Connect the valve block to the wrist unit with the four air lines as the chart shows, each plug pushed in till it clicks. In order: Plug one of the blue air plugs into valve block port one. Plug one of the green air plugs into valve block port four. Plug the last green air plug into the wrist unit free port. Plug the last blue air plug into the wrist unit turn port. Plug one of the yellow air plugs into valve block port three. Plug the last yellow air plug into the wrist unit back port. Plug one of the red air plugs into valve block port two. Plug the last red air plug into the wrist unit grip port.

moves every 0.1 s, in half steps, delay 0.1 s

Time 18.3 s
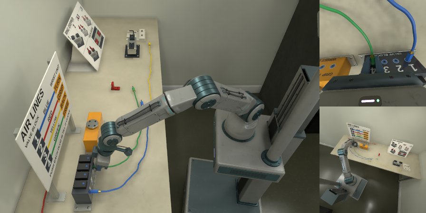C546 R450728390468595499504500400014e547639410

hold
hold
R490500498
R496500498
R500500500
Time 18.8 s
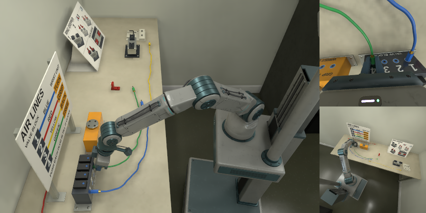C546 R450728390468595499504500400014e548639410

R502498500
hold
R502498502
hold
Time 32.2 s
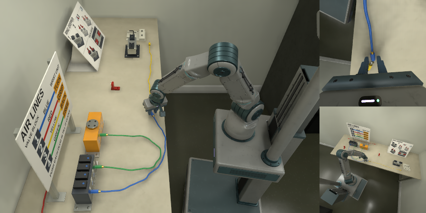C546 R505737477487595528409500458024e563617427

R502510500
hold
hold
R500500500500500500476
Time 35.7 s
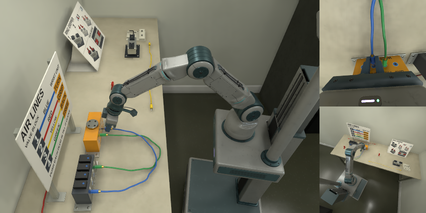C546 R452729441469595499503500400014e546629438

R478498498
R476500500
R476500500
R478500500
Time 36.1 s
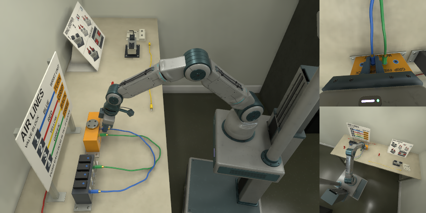C546 R449729441470595499503500400014e544631437

R478500500
R484500500
hold
hold
R490500500
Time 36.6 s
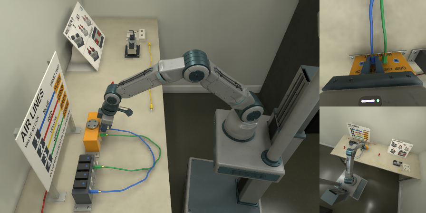C546 R448729441471596499503500400014e543632437

R496500500
R500500500
R502498500
hold
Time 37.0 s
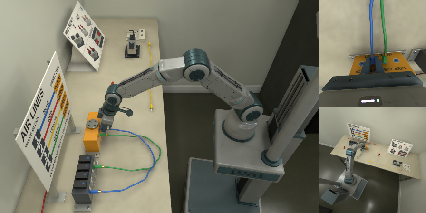C546 R448729441470595499503500400014e543631438

R502498502
hold
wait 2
R500498500500500500515
R500498500500500500510
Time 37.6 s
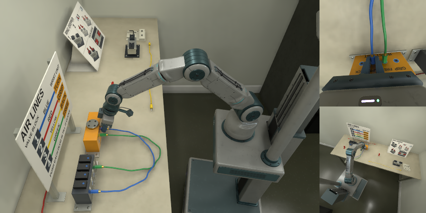C546 R448729441469595499503500400028e544631438

hold
hold
R502496502500498500500
R514476506500494500500
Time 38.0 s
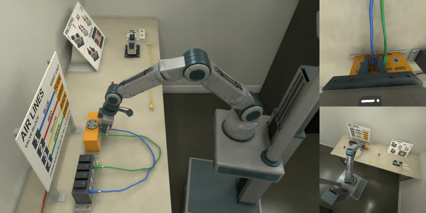C546 R448728441469595499503500400024e544631438

R528456514500488500500
R550452533500470500500
R569466553500452500500
R575484565498442500500
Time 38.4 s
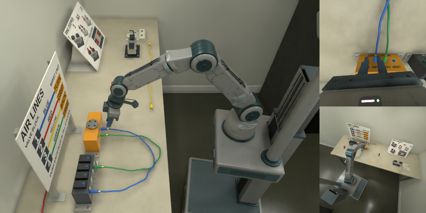C546 R458720447470595493524501403024e552622447

R573496565498438500500
R567504561500436500500e531480570
R565504561500436500500e527488560
R565506559500436500500e523492558
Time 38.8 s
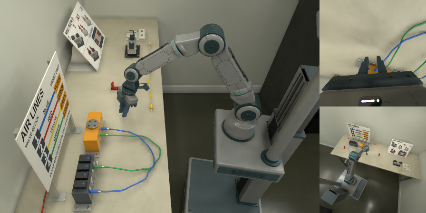C546 R472720460476595480564500423024e560617462

R565506561500438500500e523496558
R565504561500438500500
R565506561500436500500
R569508565500436500500
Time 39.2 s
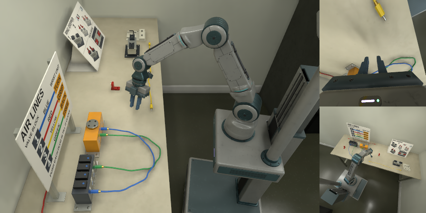C546 R484721471485595472589500454024e563616471

R571512567500438500500
R569518565500444500500
R561524559502452500500
R543522543502470498500
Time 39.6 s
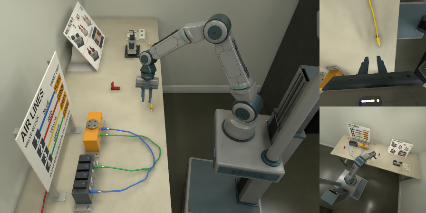C546 R499724485498595469600500495024e567617480

R526516526500486498500
R512508510500494500500
R504504504500498500500
R500500500
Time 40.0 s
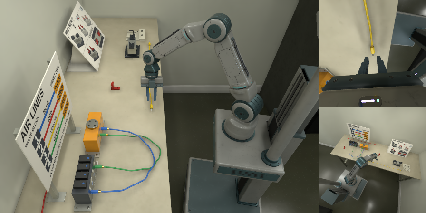C546 R504727490502595469600500506024e568618484

hold
hold
hold
R500522500
R500544502
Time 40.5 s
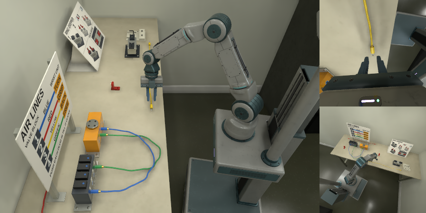C546 R504727490502595469600500506024e568618484

R500554502
R500546500
R500532500
R498522500
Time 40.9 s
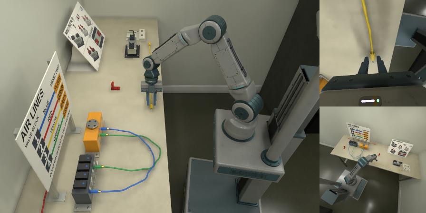C546 R504737490502595469600500506024e564622487

R500512500
hold
hold
R500498500500500500476
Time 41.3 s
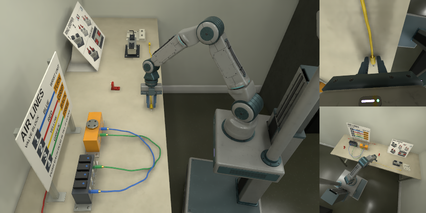C546 R504740490502595469600500506024e563623488

hold
R500500500
hold
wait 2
R492472488500504500500
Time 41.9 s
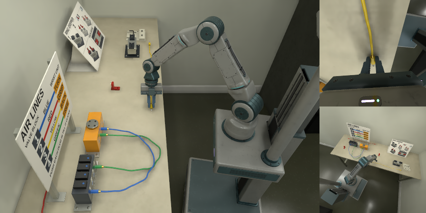C546 R504740490502595469600500506014e563623488

R482444470500512500500
R463434438502524500500
R447442413500536500500
R435458397500544500500
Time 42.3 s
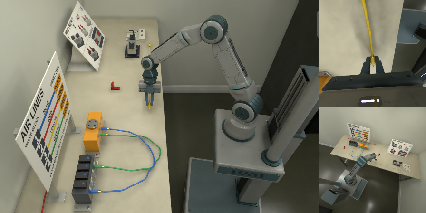C546 R500731484499595469600500497014e565619482

R430474391500546500500
R428486389498550500500
R428490387498552500500
R436492387500554500500
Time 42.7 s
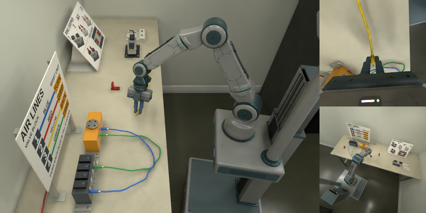C546 R483724458488595472591499460014e561617467

R442494383500554500500
R450494381500556500500
R456494379500556502500e489506400
R468494374500556502500
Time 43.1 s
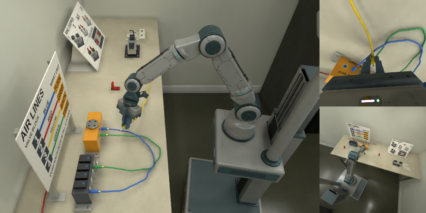C546 R472723434478595479569500427014e557618449

R478494372500554500500
R488496372500552500500
R492498372500552500500
R492502370500548500500
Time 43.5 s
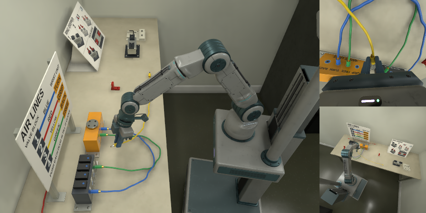C546 R467722411472595488541500409014e557620432

R486506376500544500500
R477518400500536500500
R469528428500528500500
R471528462
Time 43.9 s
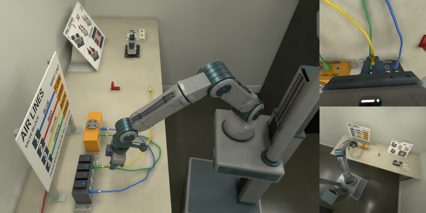C546 R463724384470595498508501400014e556631408

R480520486
R490510500
hold
R500500500498502500500
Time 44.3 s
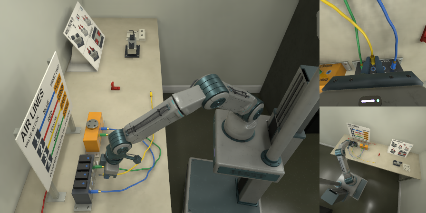C546 R459728381469595499504500400014e553635407

hold
R500500502500500500500
hold
hold
hold
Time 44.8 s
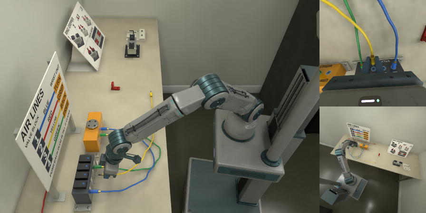C546 R459728381469595499504500400014e553635407

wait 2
R490500502
R480502502
R478504502
R482502500
R484498500500500502500
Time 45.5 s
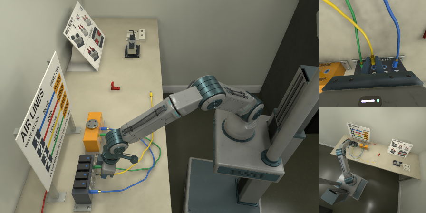C546 R456729381470595499504500400014e550638407

R484500500
R482500500
R480500500
R476500500
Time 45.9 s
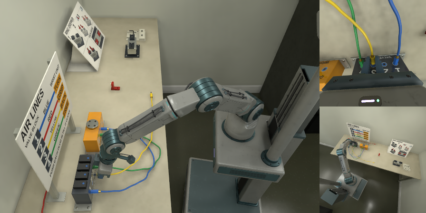C546 R453728381469595499504500400014e549639407

R476500500
R476500500
R476500498
hold
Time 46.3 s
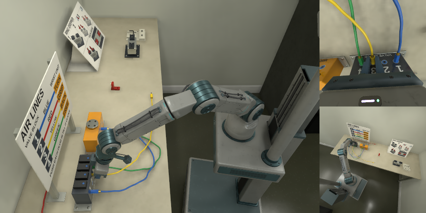C546 R451728381470595499504500400014e547642407

hold
hold
R488500498
R496500498
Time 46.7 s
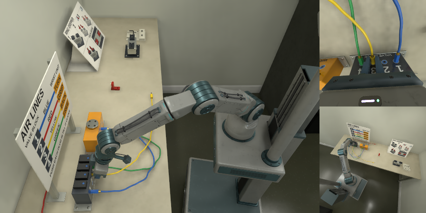C546 R451728381471596500504501400014e546643407

R500498498
R502498500
R502498500
hold
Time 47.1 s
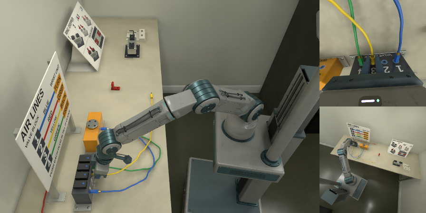C546 R451728381469595499504500400014e547641407

hold
R500498502
R498498502500500500514
R498498500500500500510
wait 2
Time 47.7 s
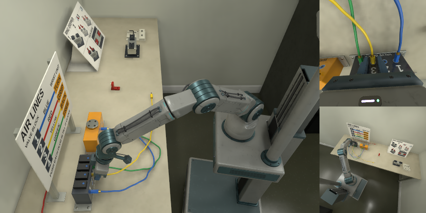C546 R450728381469595499504500400023e547641407

R504496502
R514474510500504500500
R526452522500508500500
R539450557500516500500
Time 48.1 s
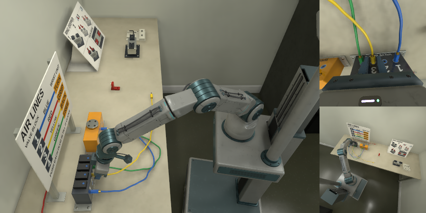C546 R451726382469595499503500400024e548639407

R547466593500528500500
R548484617500536500500e546444523
R548498623500538498500
R546504623500540498500
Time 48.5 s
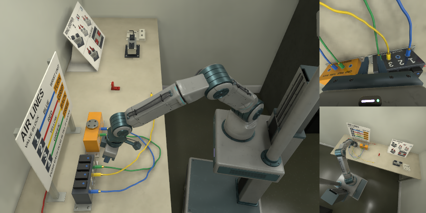C546 R461719399468595505485500401024e558627412

R544504627502544500500
R546504625502546500500
R548504623500546498500
R546504625500546500500
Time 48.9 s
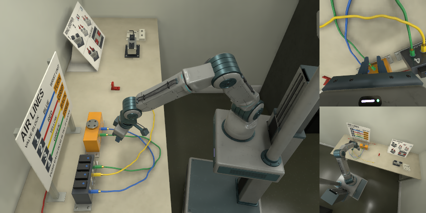C546 R472720428472595515452500412024e564619419

R546504627502548500500
R548504623502548498500
R548504623500546498500
R548502625500546500500e496498518
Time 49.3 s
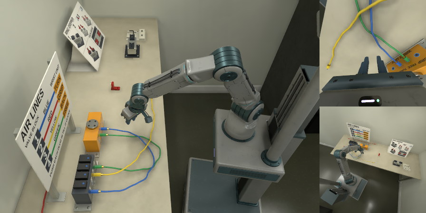C546 R480721451478595523428500431024e566617422

R546502625500546500500
R546504621502544500500
R548504623502544500500
R548506623500542500500
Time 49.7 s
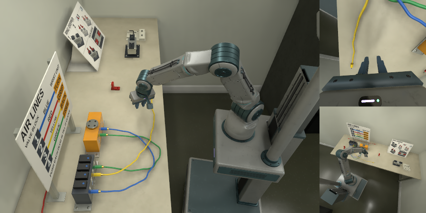C546 R490721477486595528409500458024e564617427

R546510619500538500500
R542518609500532498500
R537522591502526498500
R525520564502516500500
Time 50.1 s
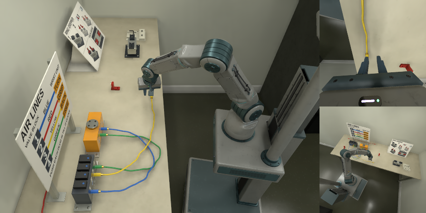C546 R500723501495595531401500484024e558619435

R514516536500508500500
R506510514
R502504504
hold
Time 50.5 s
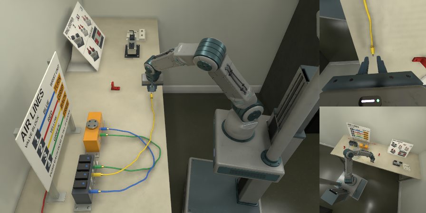C546 R504727511498595531400500493024e554621440

hold
hold
R500522502
R500544502
R500552504500502500500
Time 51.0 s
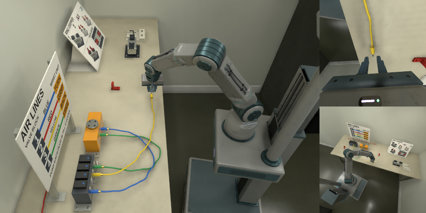C546 R504728511498595531400500492024e554621440

R500544500
R500532500
R500522500
hold
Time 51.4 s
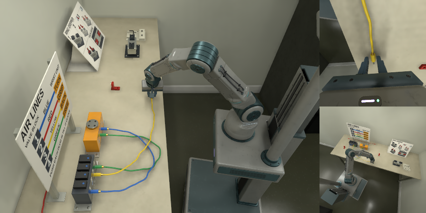C546 R504738511498595531400500493024e549625441

hold
hold
R500500500500500500476
hold
